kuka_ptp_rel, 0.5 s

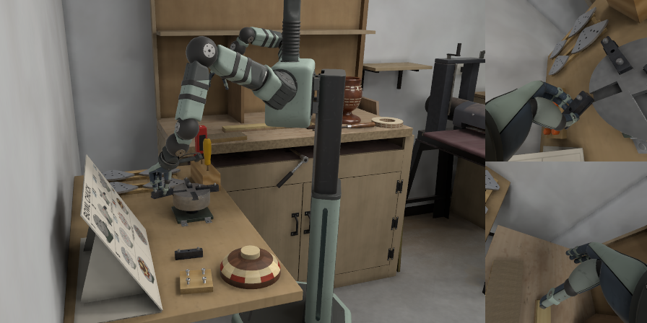R joints 170 69 37 131 77 1 -28, 416 -343 326, 0 -2 -100, 99 -17 1, 81, tips 13 -10 103, 18 89 104, 3 90 105, -11 90 102. L joints 129 33 -37 109 -46 0 -75, 416 399 103, 4 6 -100, -83 55 1, 11, tips 12 -26 104, 20 -50 105, 4 -49 105, -8 -36 47. Torso joints 821. Base. Camera -97 1672 654, 18 -93 -32, -98 -19 1

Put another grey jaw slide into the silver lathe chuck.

L: PTP_REL {A1 -2.55, A2 1.20, A3 0.32, A4 -3.98, A5 -2.30, A6 -5.26, A7 -3.98}
L: GRIP(0.0)
